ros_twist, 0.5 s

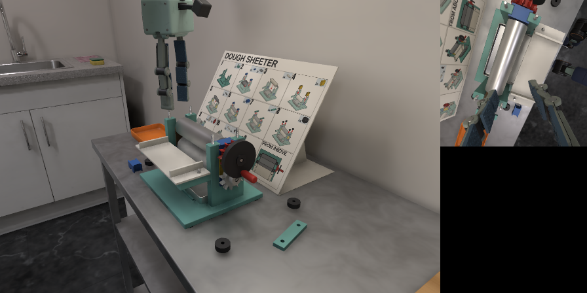R 443 194 1016, 0 0 -100, -80 -60 -1, 56. Base. Camera 186 -389 1171, 49 78 -40, 84 -54 -2

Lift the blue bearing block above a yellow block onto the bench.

twist: {linear: {x: 0.062, y: -0.189, z: -0.025}, angular: {x: 0.00, y: -0.01, z: -1.16}}
gripper: {position: 0.056}
cmd_vel: {linear: {x: 0.000, y: 0.000}, angular: {z: 0.000}}
